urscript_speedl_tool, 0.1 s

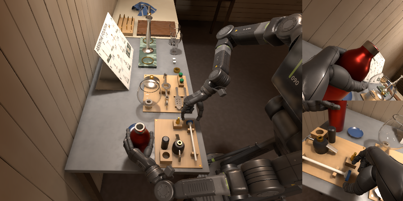R 218 707 541, 0 93 -38, -100 0 0, 35, tips 15 13 124, 15 81 126, 7 43 74, -10 40 66, -22 39 60. L -14 646 405, 4 2 100, 98 21 -4, 68, tips 28 -8 126, 22 -100 126, 4 -82 126, -13 -87 122, -27 -92 108. Base. Camera 762, 3 74 67, 100 -4 0

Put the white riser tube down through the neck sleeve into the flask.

speedl(in_tool([-0.033, 0.010, 0.078, 0.00, 0.00, 0.00]), a=5) # right
rq_move(176) # right
set_thumb([0.001, 0.022, 0.000]) # right
set_index([0.000, -0.038, 0.000]) # right
set_middle([0.000, 0.000, 0.000]) # right
set_ring([0.000, 0.000, 0.000]) # right
set_little([0.000, 0.000, 0.000]) # right
speedl(in_tool([0.000, 0.000, 0.000, 0.00, 0.00, 0.00]), a=5) # left
rq_move(114) # left
set_thumb([0.000, 0.000, 0.000]) # left
set_index([0.000, 0.000, 0.000]) # left
set_middle([0.000, 0.000, 0.000]) # left
set_ring([0.000, -0.017, 0.000]) # left
set_little([0.000, 0.000, 0.000]) # left
set_base([0.000, 0.000, 0.00])
